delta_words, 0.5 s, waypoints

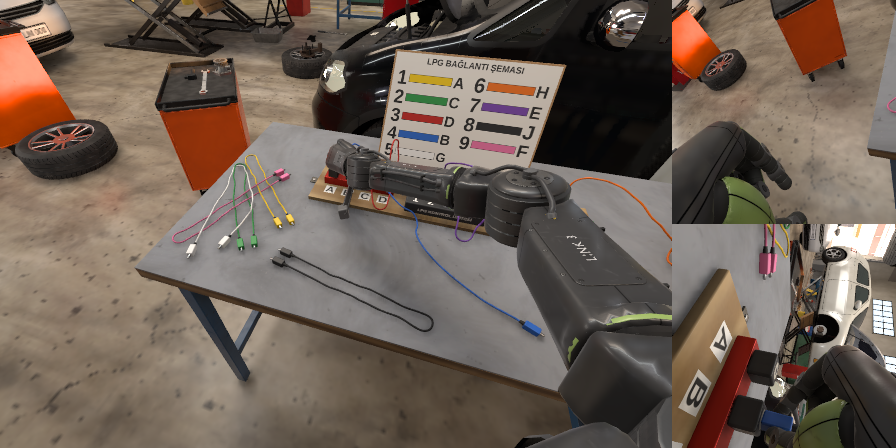R 43 476 695, 41 56 72, -85 -6 53, 1, tips 15 36 124, 16 58 125, 7 45 63, -10 43 56, -22 42 51. L -512 342 258, 15 99 7, 45 0 -89, 12, tips 15 -28 124, 15 -65 125, 6 -44 74, -10 -40 66, -21 -39 60. Base. Head -16 45. Camera 1376, 0 71 70, 100 0 0

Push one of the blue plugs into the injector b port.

R right 2 down 9 near 1 tipnear 1 close 1t506528487i506469485m500500500r500500500l500500500 L away 1 tipaway 0 open 1i500500500m500500500r500500499l500500500
